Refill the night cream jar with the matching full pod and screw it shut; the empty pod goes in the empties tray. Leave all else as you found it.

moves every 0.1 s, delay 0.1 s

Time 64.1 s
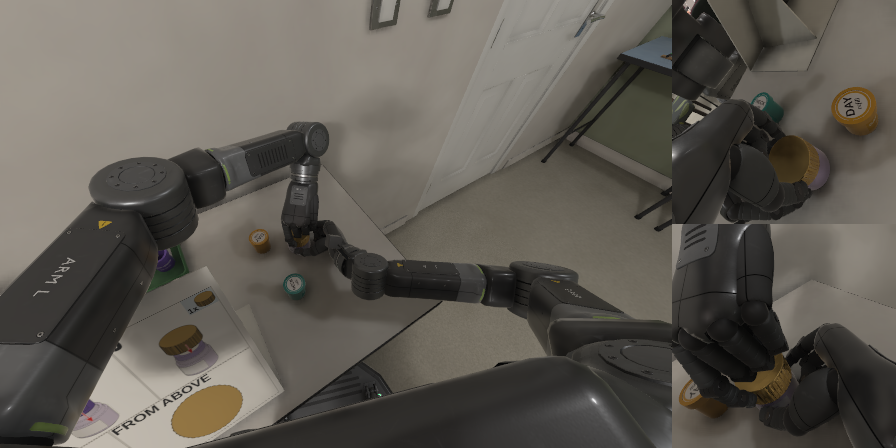C554 R480636336417553519521499598033t517511625i514575625m506545563r490543556l478542551e592608291 L477627335499600498516502599034t517488624i515422625m506455562r490457556l478458550e440563303

R499498499t496530494i503473493 Lt499501500i501499500
R500499499500497500500t497529494 L499499499500500500500t499502500i501499500
Ri503473493 L500499499t499502500i501499500
Rt499527495i503473493 L500496499t498506500i500495500m500501502r500501502l500501501
R500500499500498499500 L499493499t498509500i500489500m500501507r500502504l500501503
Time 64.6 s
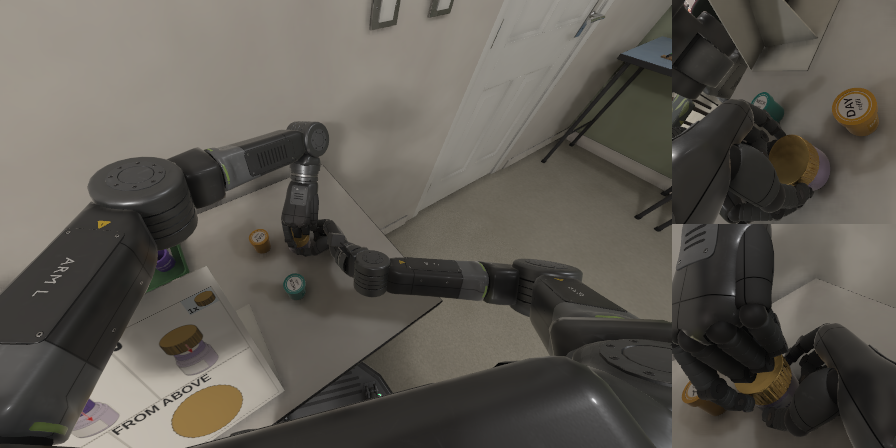C554 R480636336416552516518499598033t514512624i516576626m506545563r490543556l478542551e593606291 L478627335499600498516502599039t517491624i516418625m506455562r490457556l478458551e440563303

L499488499501499498500t498512500i499484500m500502507r500501503l501502506
R500499499501499500500t500527495 L499484498502496497500t499511500i500487500m500501507r500501506l500500504
R499495499501499500500 L496477493506490493500m500500505l500500502
R499490500 L494472487510484490500i500499500r500501505l500500502e443484491
R496484502500498500500 L491469480513478488500m500500502r500500502e430484482
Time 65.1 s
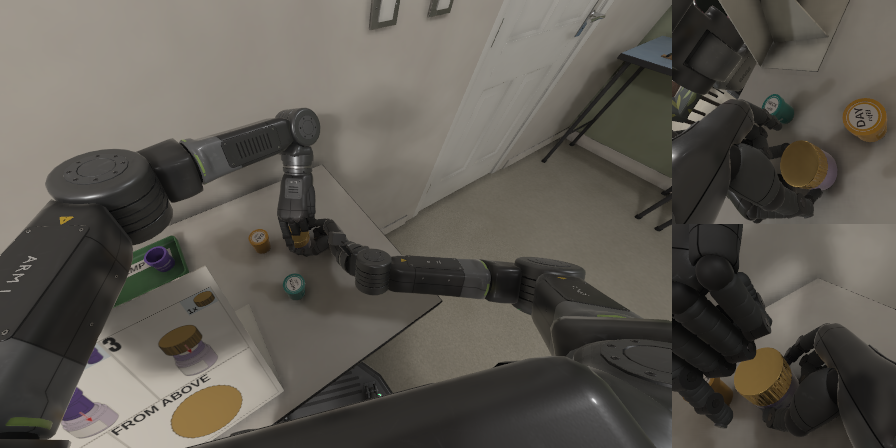C554 R480635336416553514516499599033t512512624i517576626m506545563r490543556l478542551e593605292 L477619334506600505506495600062t515506624i515400625m506457573r490460563l478460556e432560302

R494480504500496500500t505526495 L492469476516475486500m500500501r500500502e428487474
R487476512501492500500 L492469473518474487500l501500502e432489467
R477471523501487500500 L492468470519472488500e436487461
R465470531500482500500 L493470472517476490500
R456471536500479500500t506527495i501474493 L495475477513483493500l500501501
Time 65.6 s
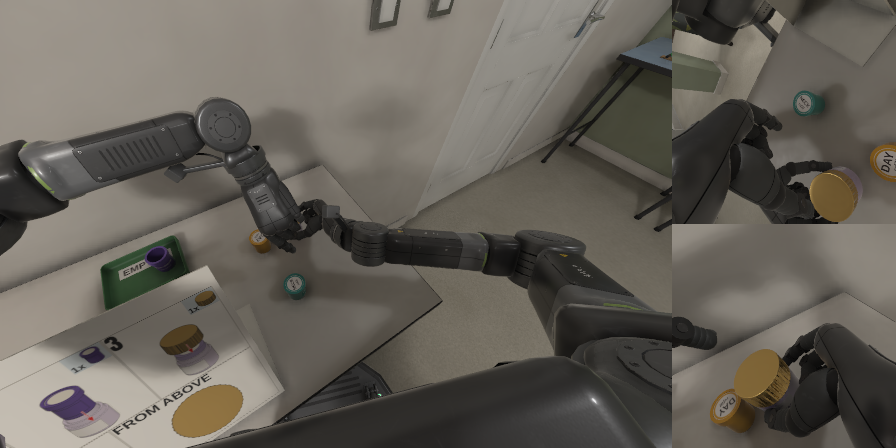C554 R475626341415553504504499600033t512512624i517576626m506545563r490543556l478542551e592598301 L474605324516591537463470588062t515506624i515401625m506457574r490460566l478460559e397552288

R451476535500479500500e458448547 L497484485507491496500
R448480533500481501500e447442543 L499493493
R444487530500485500500e436447534
R441493524500490500500e426458523 L501499498500500500500
R441504514500495500500 L500499498
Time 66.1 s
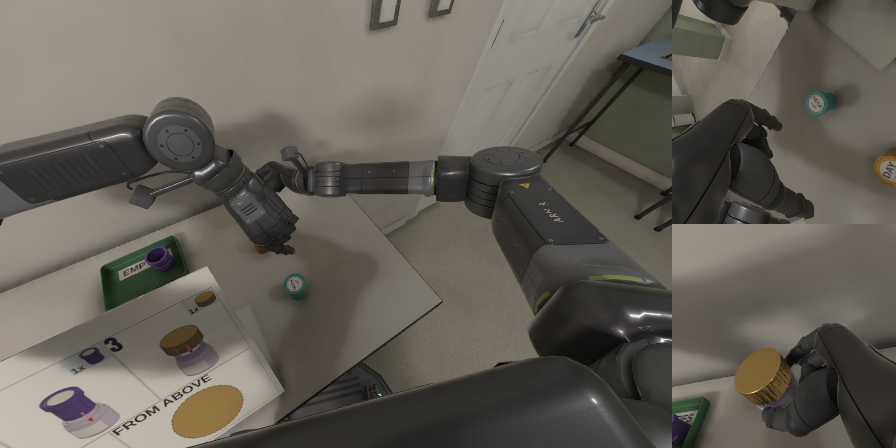C554 R446615359419553473468499595033t514512624i514576625m506545563r490543556l478542551e568572322 L473597318515585551447463577062t515506624i515401625m506457574r490460566l478461560e388549280

R441513504501499500500
R450526494501502500500
R463534486500504500500
R479535486500504500500
R491528489500503500500
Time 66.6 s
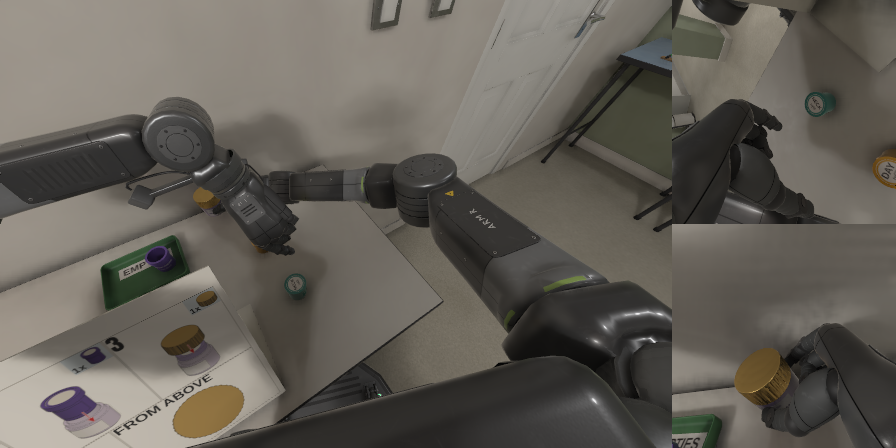C554 R421626358419553473468499595033t515512624i514576625m506545563r490543556l478542551e538575321 L473597318515585551447463577062t515506624i515401625m506457574r490460566l478461560e388549280

R498520494500503500500
R500513497
R501508498
R501504499500501500500
R501501499
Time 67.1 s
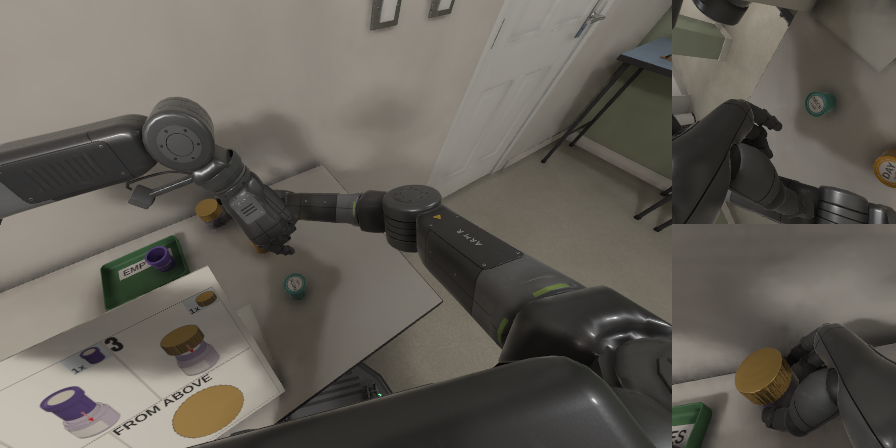C554 R420635357419553475470499595033t515512624i514576625m506545563r490543556l478542551e535587316 L473597318515585551447463577062t515506624i515401625m506457574r490460566l478461560e388549280

R501500498
hold
hold
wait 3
Rt501527495 L503499500
hold
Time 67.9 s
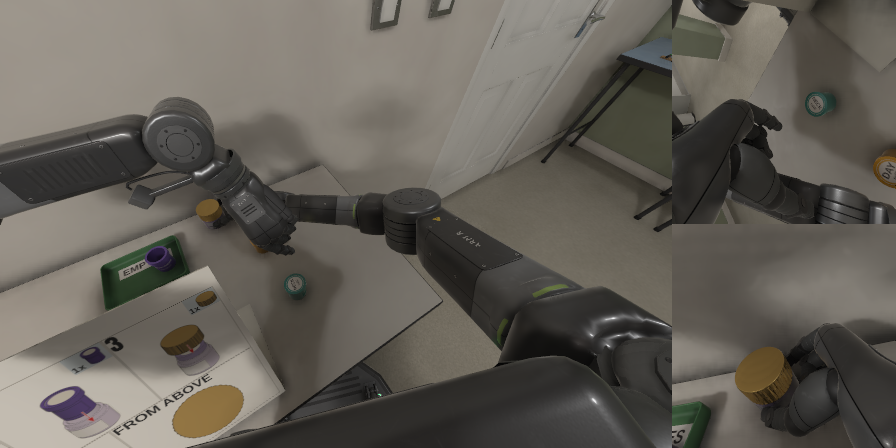C554 R419636357419553476471499596033t515512624i514576625m506545563r490543556l478542551e535588315 L473597318515585551447463577062t515506624i515401625m506457574r490460566l478461560e388549280

hold
hold
Rt500520497i503480496
R501499499500499500500t500507499i501493499
Rt500499500i500501500
R501499500500498500500t500499500i500501500
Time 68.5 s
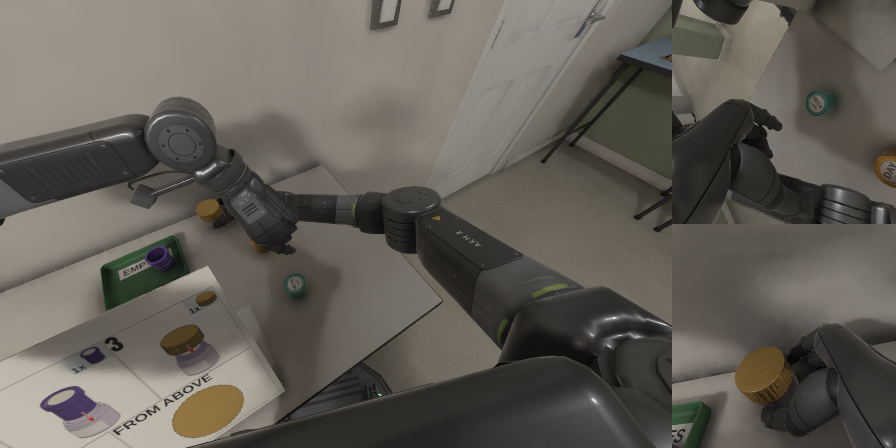C554 R419636357419553475470499595035t515511624i514577625m506545563r490543556l478542551e534587316 L473597318515585551447463577062t515506624i515401625m506457574r490460566l478461560e388549281

Rt500498500i500501500
Rt500498500i500502500
R503498500t500496500i500507500m500500502r500499501l500499501
R507496501t500492500i501512500m500499506r500500503l501497503
R512495503i501511500m500500506r500499504l501497504
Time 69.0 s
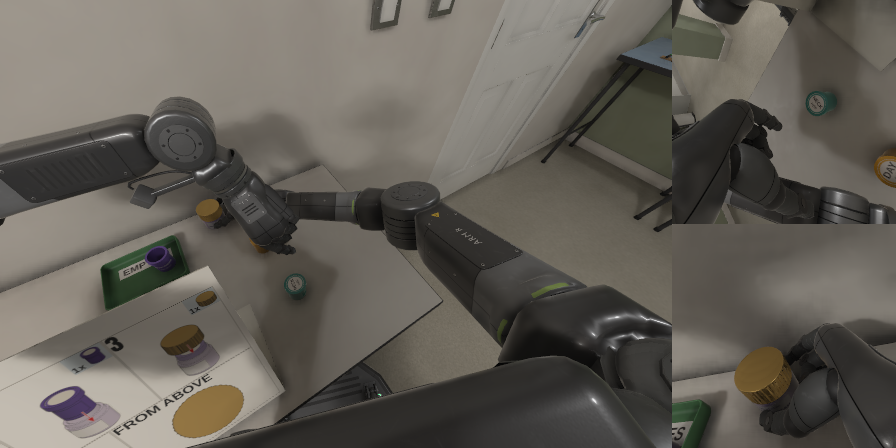C554 R420636357419553474469499595040t515508624i514581625m506545563r490543556l478542551e534585316 L473597318515585551447463577062t515506624i515401625m506457574r490460566l478461560e388549281

R516494504t500497500m500500506r500499503l501499505
R524490507m500500505r500497504l500500503
R531484509500501500500m500499504r500498504l500500502
R537472511r500498503l500500502
R538460510m500500501r500500502
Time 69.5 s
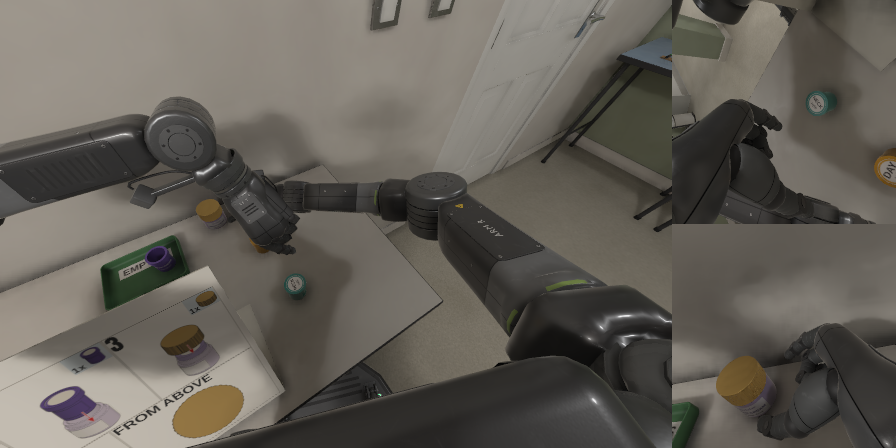C554 R430632360419553475470499595050t515502624i515592625m506544573r490540563l478539557e545583320 L473597318515585551447463577062t515506624i515401625m506457574r490460566l478461560e388549281

R535454510500500501500m500500501r500500502l501500502e535457514
R529456508e528456510
R523464506500500500500r500501501
R516475504l500500501
R508487501
